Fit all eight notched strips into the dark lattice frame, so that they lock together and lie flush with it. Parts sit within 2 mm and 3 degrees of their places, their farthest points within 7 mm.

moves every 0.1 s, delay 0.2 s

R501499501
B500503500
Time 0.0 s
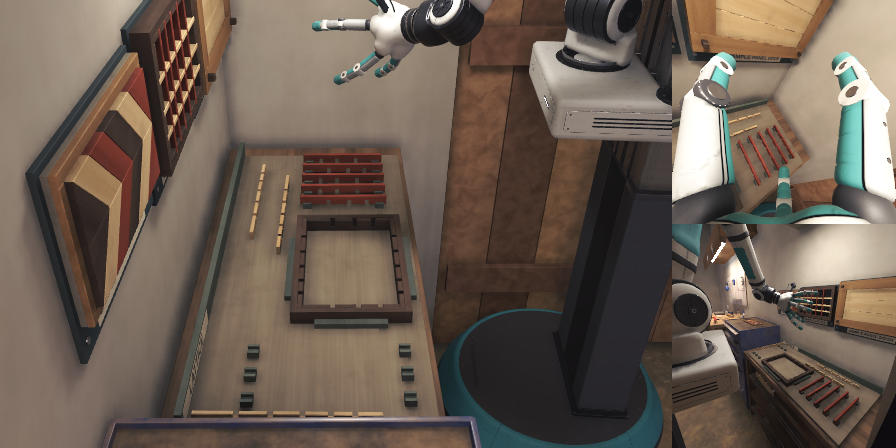C534 R510610576436536568577541550158t500410647i585472647m553573647r447573647l415472647e609516575

B499512500
B498524500
B498535500
B498543500
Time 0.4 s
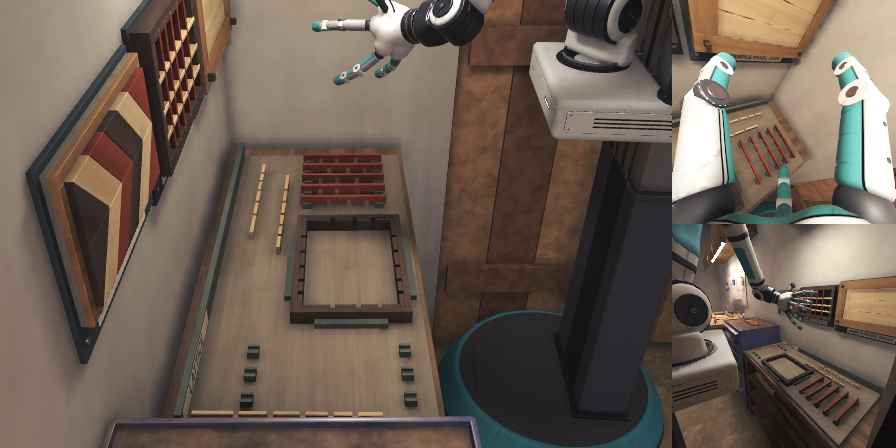C534 R510610572436536568577541550158t500410647i585472647m553573647r447573647l415472647e609516570

B497549500
B497552499
B497553499
B497550500
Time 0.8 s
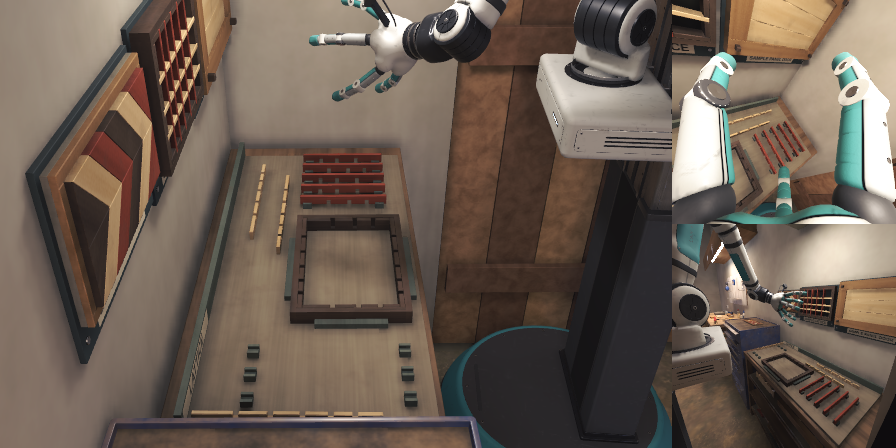C534 R509610551437536569577541550158t500410647i585472647m553573647r447573647l415472647e608516550

B497545500
B497537500
B498527500
B499516500
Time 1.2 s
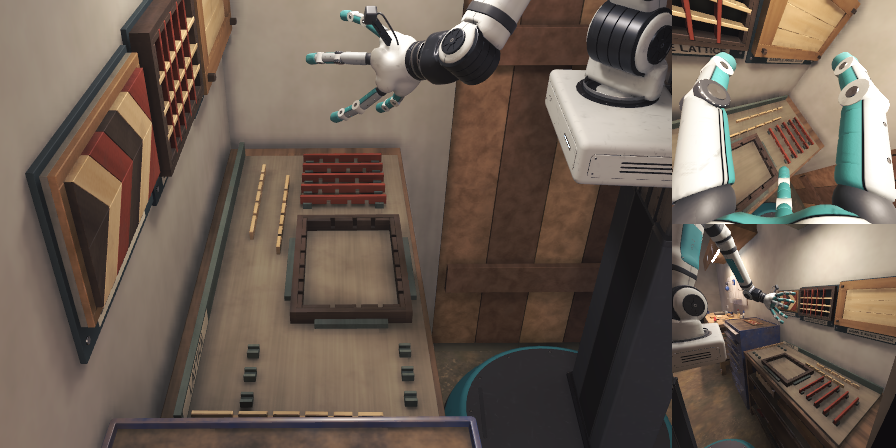C534 R508610531437536569577541550158t500410647i585472647m553573647r447573647l415472647e608516531

hold
hold
hold
hold
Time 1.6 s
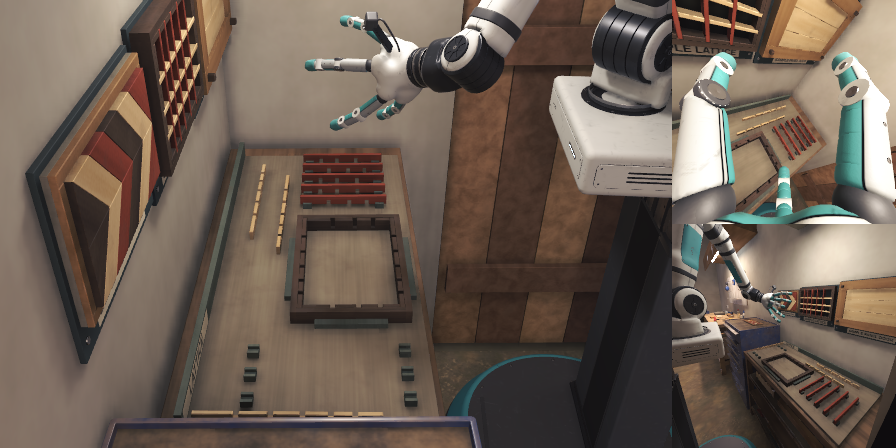C534 R508610528437536569577541550158t500410647i585472647m553573647r447573647l415472647e608515527

hold
hold
hold
hold
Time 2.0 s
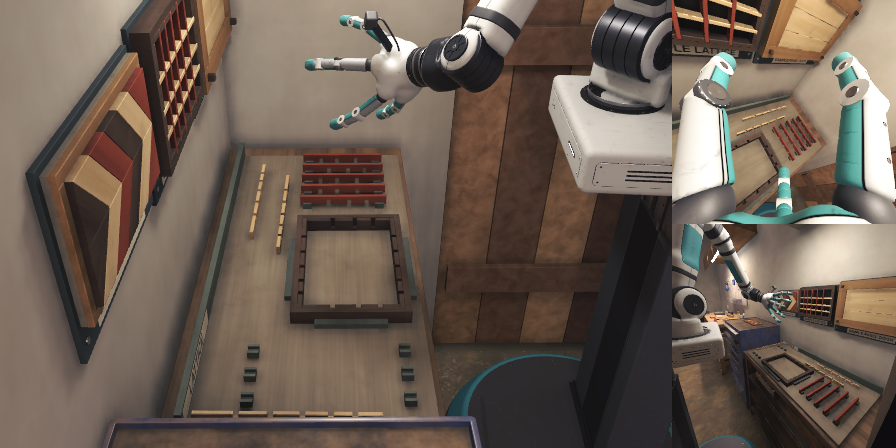C534 R508610527437536569577541550158t500410647i585472647m553573647r447573647l415472647e607516527

hold
Ri503499499l497499499
Ri512496494l488496494
Ri519494489l481494489
Ri516495491l484495491
Ri513496491l487496491
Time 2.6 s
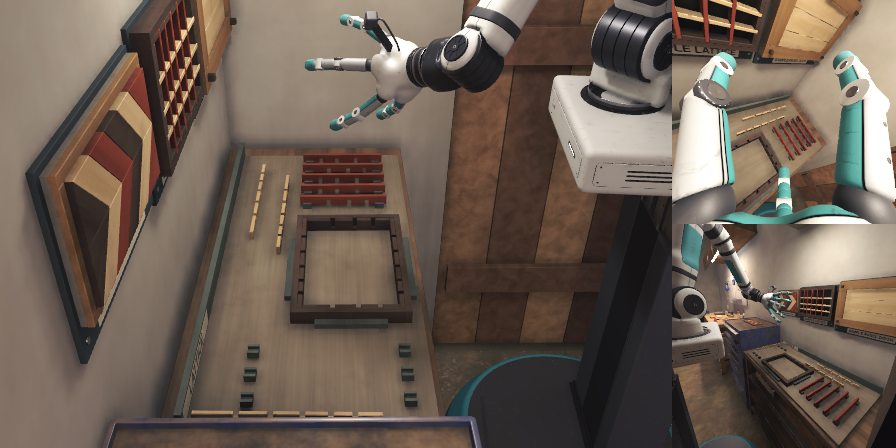C534 R508610528437536569577541550158t500410647i591470644m553573647r447573647l409470644e607516527

Ri512496491l488496491
hold
hold
R500502498498501500500t500501500m499499500r501499500
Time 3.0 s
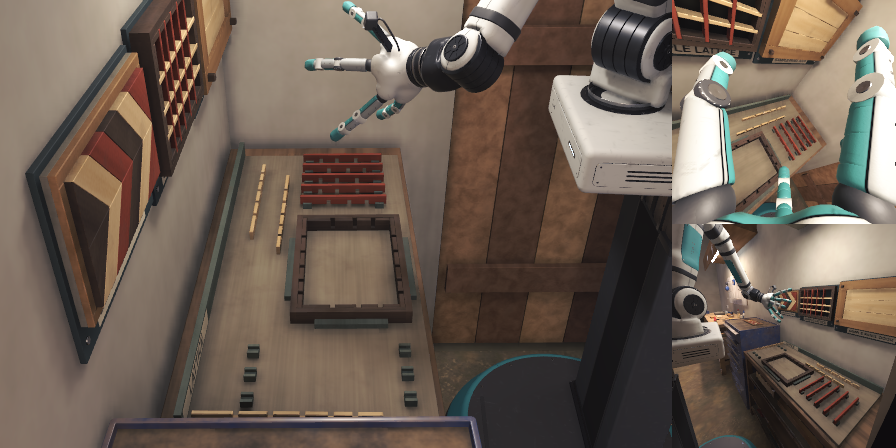C534 R508610528437536569577541550158t500410647i609465633m553573647r447573647l391465633e607516527

R499505494496503500500t500504500m497496500r503496500
R497510488493506499500t500508500m496494500r504494500
R495514482490508499500t500510500m494492500r506492500
R492520475487511498500t500510500m494492500r506492500
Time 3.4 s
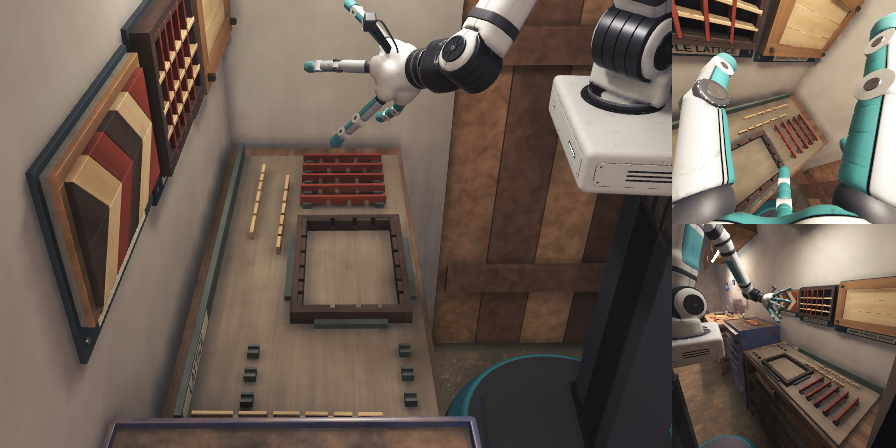C534 R508611526439539569578542546158t500413647i612463629m551570647r449570647l388463629e605517525

R491524471484514498500t500508500m494491500r506491500
R490527468481515498500t500507500m494491500r506491500
R490528467480516499500t500505500m494491500r506491500
R490528467481517499500t500506500m493491500r506491500
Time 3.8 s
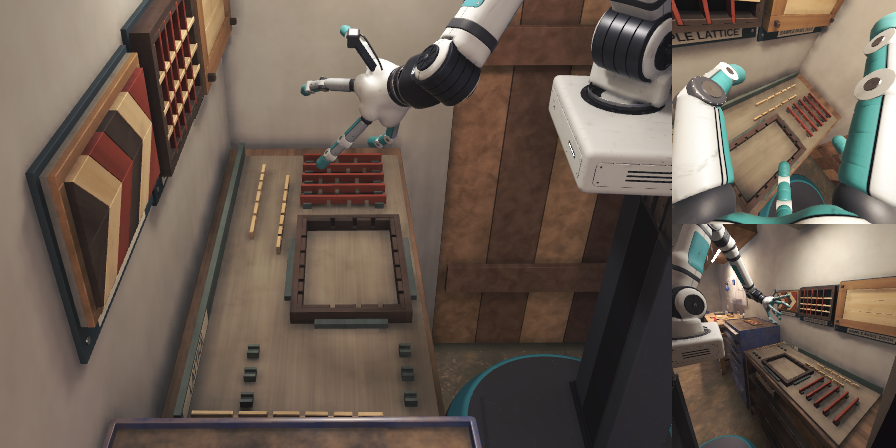C534 R504621514453554569585547521133t500425647i612463629m544560647r456560647l388463629e595522517

R490528467481517499500t500506500m493491500r507491500
R490528466481517499500t500507500m493491500r507491500
R490527467481517499500t500508500m493491500r507491500
R490528467481517499500t500508500m493491500r507491500
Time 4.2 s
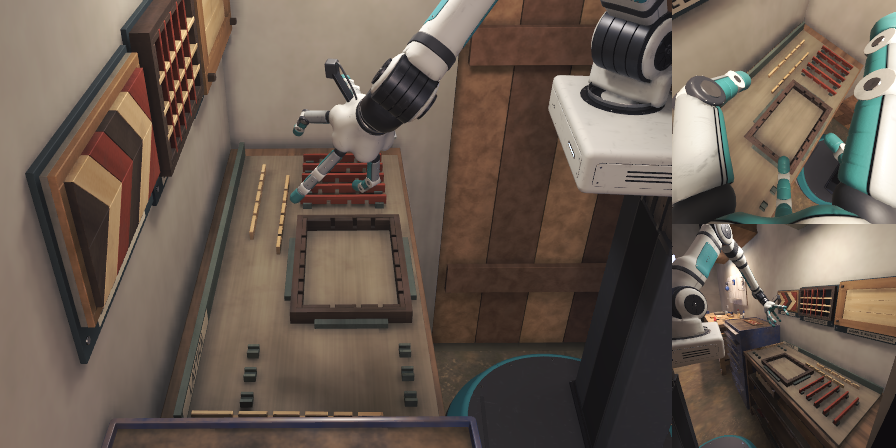C534 R500634499470573561587547486111t500432647i612463629m536550647r464550647l388463629e585531510

R490528467481517499500t500509500m493490500r507491500
R490528467481518500500t500508500m493490500r507490500
R490528468482518500500t500509500m493490500r507490500
R490528468482518499500t500509500m493490500r507490500
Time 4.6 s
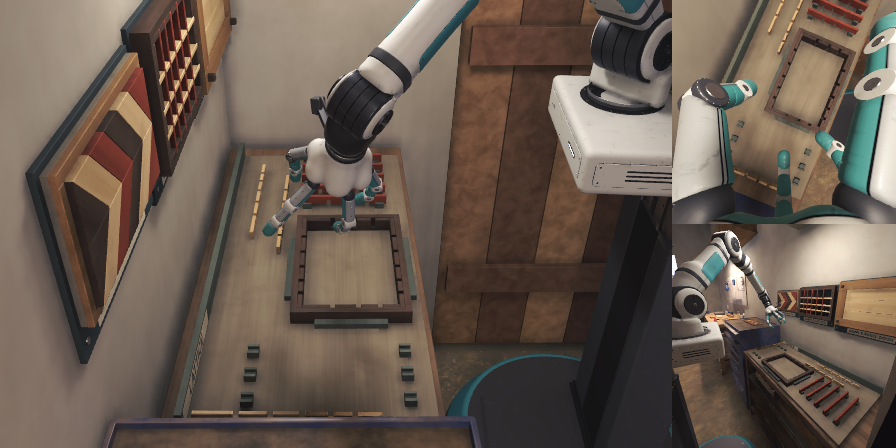C534 R495648484486588545579537452087t500442647i612463629m528539647r472539647l388463629e576540505

R490529468482519499500t500510500m493490500r507490500
R490529468482519499500t500511500m493490500r507490500
R491529468482519499500t500512499m493490499r507490499
R491528468482519499500t500512499m493490499r507490499
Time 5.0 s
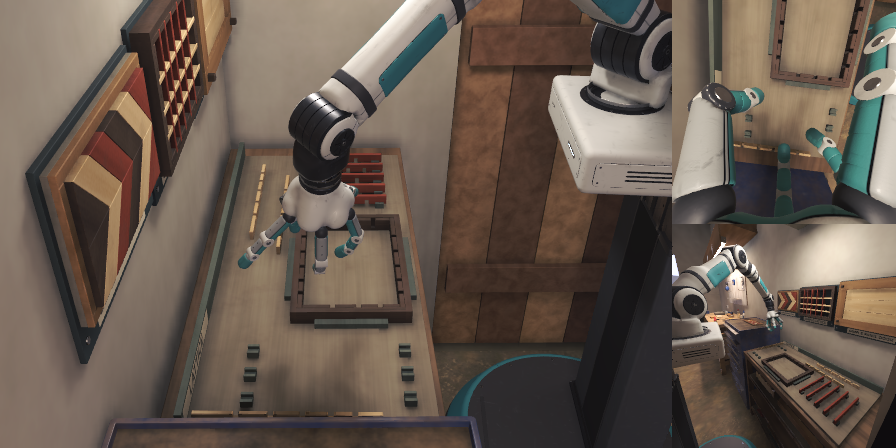C534 R491661468496597523562521424062t500453647i612463629m520528647r479528647l388463629e567551502

R491528468482519499500t500512500m493490500r507490500
R491529468483520499500t500511500m497496500r503496500
R491529468483520498500t500511500m497496500r503496500
R492528469483519498500t500511500
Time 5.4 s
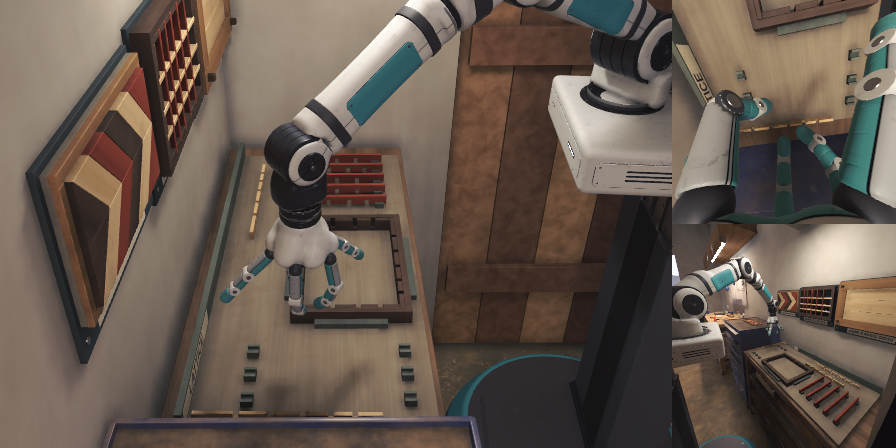C534 R486673453501600498537498407034t500468647i612463629m512517647r487517647l388463629e561562501

R492527471484518498500t500507500
R494523475487516498500t500507496i498501502m495493496r506492496l502501502
R495518481489512499500t500501500i501500500m499499500r501499500l499500500
R497511487492508499500t500503500
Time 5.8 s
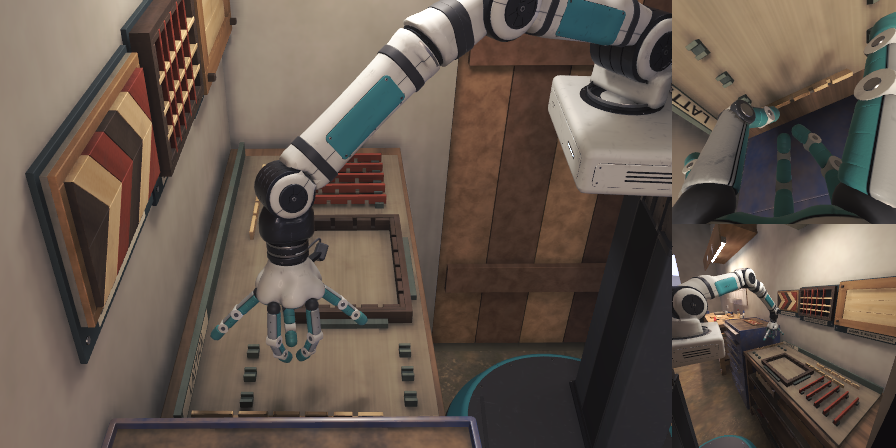C534 R482686439501597475509475404022t500479647i612463629m511514647r489515647l388463629e557573499

R499506493495505499500t500504498i499500501m498497498r502497498l501500501
R500502497t500499501i499500500m501501501r499502501l501500500
Rt500501501i501500499l499500499
R502499501t500503499i500500499m498498499r502498499l500500499
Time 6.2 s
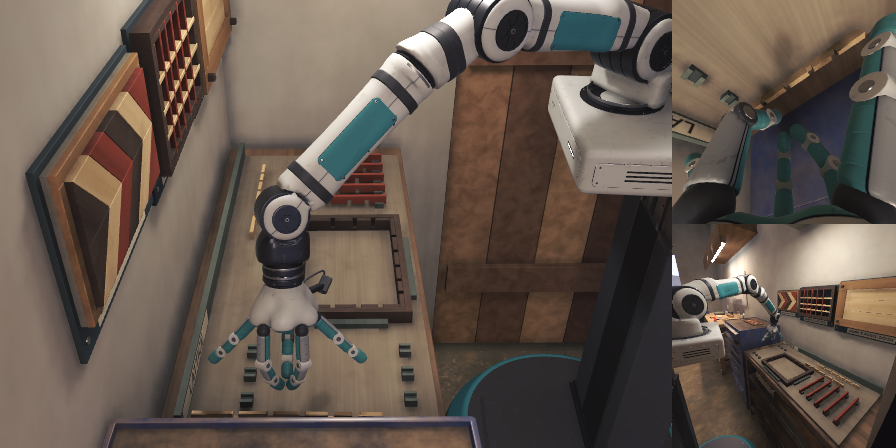C534 R480691433500594466498466406014t500484645i612464630m508511645r492511645l388464630e556577499

Rt500499501i503499497m501502501r499501501l497499497
Rt500500501i504499496l496499496
R501504501i504499496l496499496e500507499
R501512501e500515499
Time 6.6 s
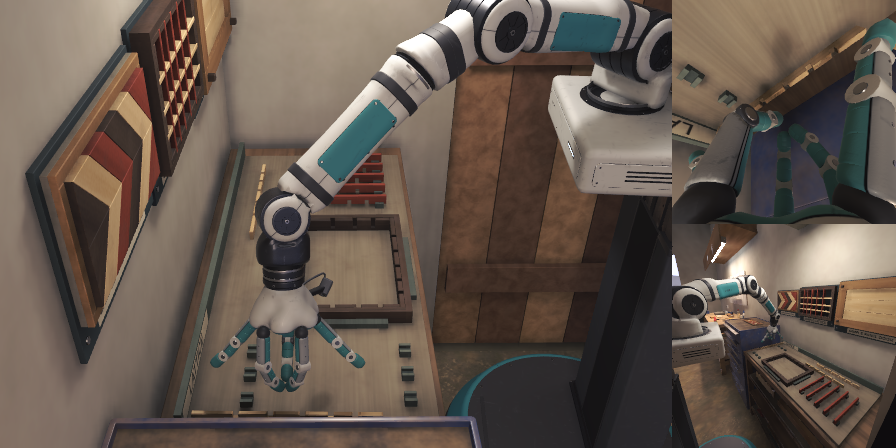C534 R481691433500594466498466406014t500484645i609465632m508512646r492512646l391465632e556577499

R501519501i504499496l496499496e500521499
R501520501e500522499
R501516501i504498496l496498496e500520500
R501508501e501514500
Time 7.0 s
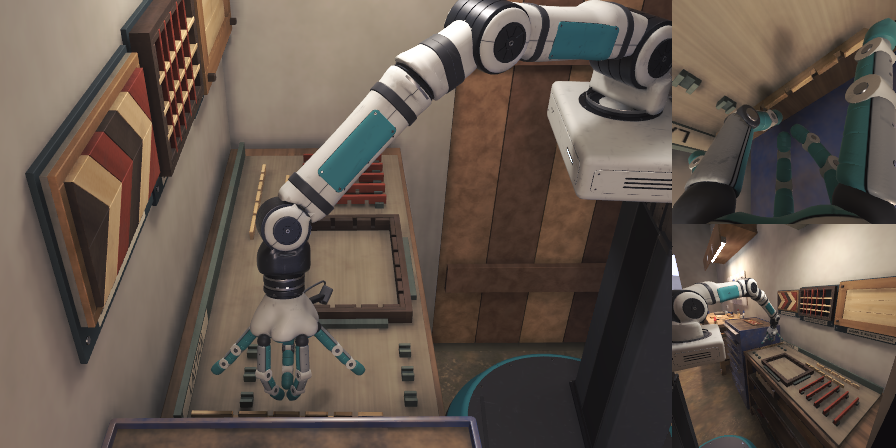C534 R480697433500594466498466406018t500483647i610465632m510514647r490513647l390465632e555584499

Ri503499497
Ri501500499l499500499
hold
hold
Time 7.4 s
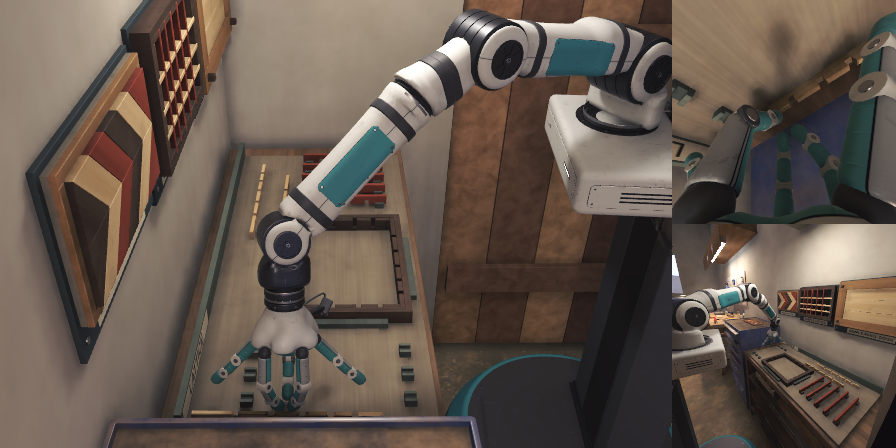C534 R480701433500594466498466406018t500483647i613463629m510514647r490513647l387463629e556587499

R502501501500501500500i502499498
R502504501l498499498
R502508500
R501511500i501500499
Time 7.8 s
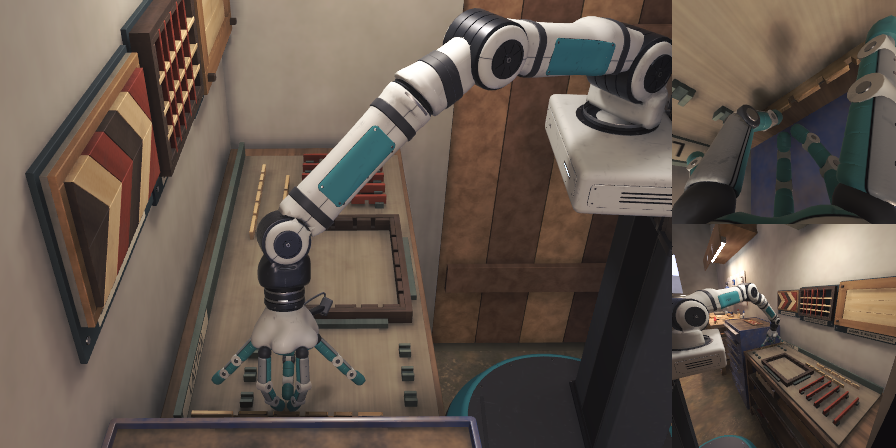C534 R481701433499594466497466406018t500483647i612464630m510514647r490513647l389464631e556588499

R501512501l499500499
R501512501
R501509501
R501505501
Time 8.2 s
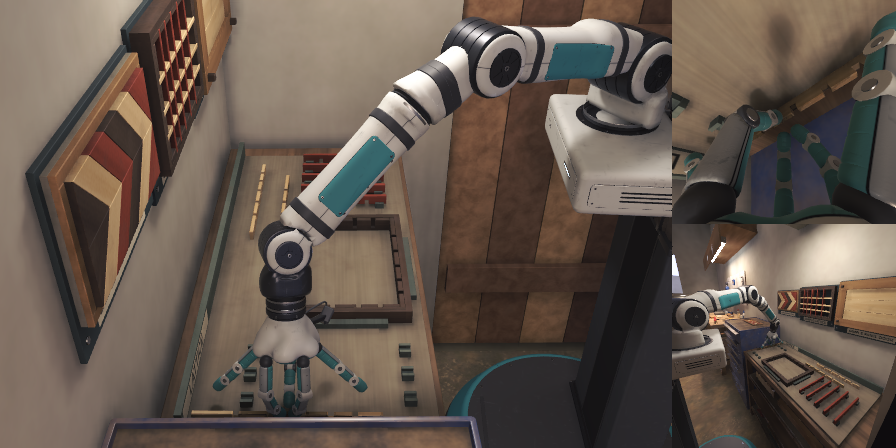C534 R481706433499594466497466406018t500483647i613463629m510514647r490513647l387463629e555592498

Rl498499498
hold
hold
Rl499500499
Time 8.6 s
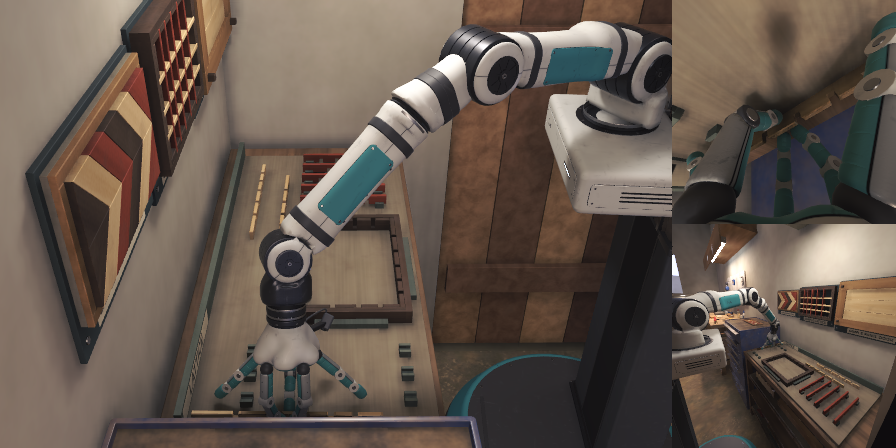C534 R481709433499594466497466406018t500483647i613463629m510514647r490513647l388464630e555593498

hold
R502498501
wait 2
R501498501
hold
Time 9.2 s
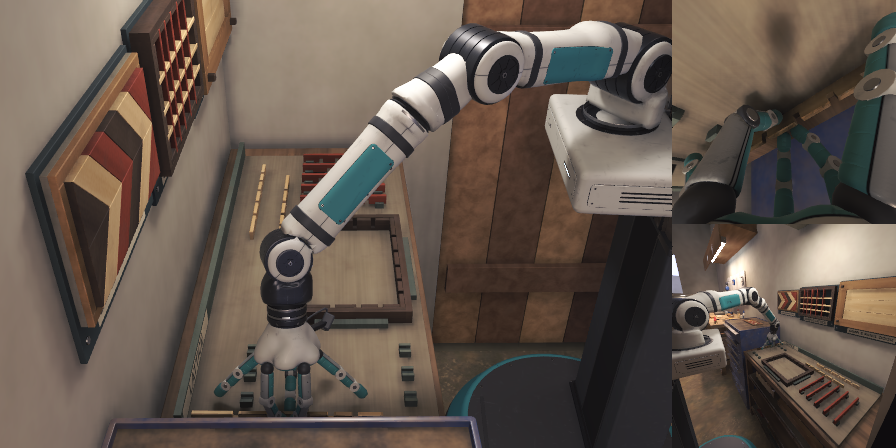C534 R481709433499594466497466406018t500483647i613463629m510514647r490513647l387463629e555593498

Rt500502500m499498500r501498500
R501499501t500506500m497495500r503496500
R501500501r503495500
Rt500506499m496495499r504495499
Rt500501499m496495499r504495499
Rt500507496i499500501m496495496r504495496l501500501
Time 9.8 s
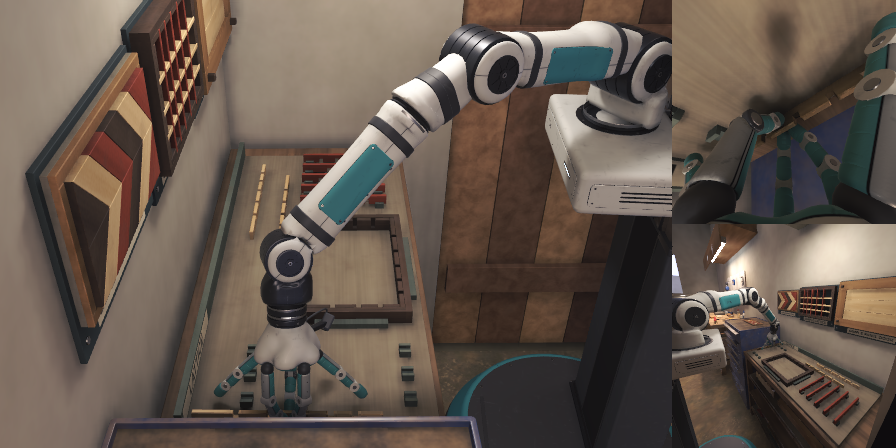C534 R481709433499594466497466406009t500488647i613463629m508510647r493510648l387463629e555593498

R501498501t500518489i496501504m491487490r509487490l504501504
R501492501t500528480i494502505m485480482r515480482l506502505
R502483502t500529478i494502506m484479481r516479481l506502506
R502471506501502501500i494502505l506502505
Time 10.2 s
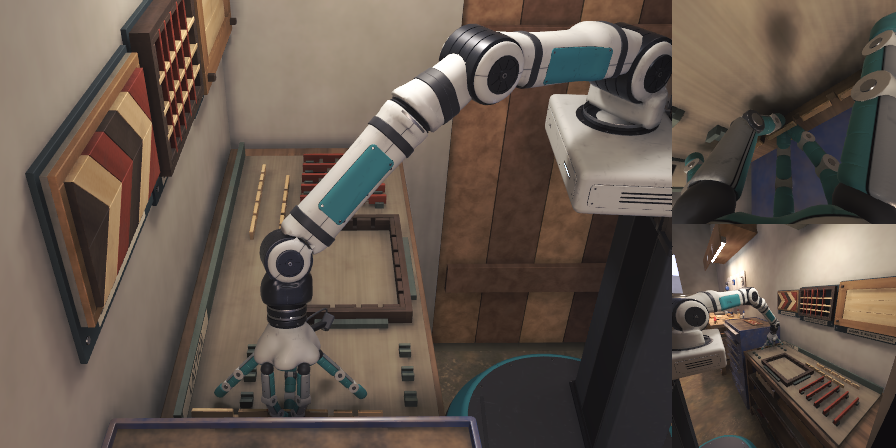C534 R481708433499594466497466406004t500490646i610464632m506508646r494508646l390464632e555592498

R504464513502506500500i494502505l506502505
R507469530506514499500i494502505l506502505
R510481547509521499500i494502504l506502504
R511491555510525498500
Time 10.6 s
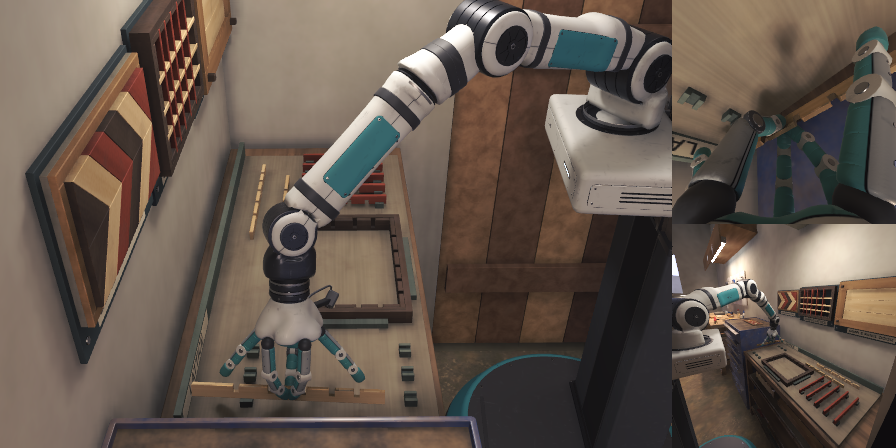C534 R482696440496595470487470405004t500490646i603466637m506508646r494508646l397467637e558578501

R511496557509526497500
R511499558508526496500i496501503l504501503
R511499558507527496500i494502503l506502503
R512499558507527495500i495501503l505501503
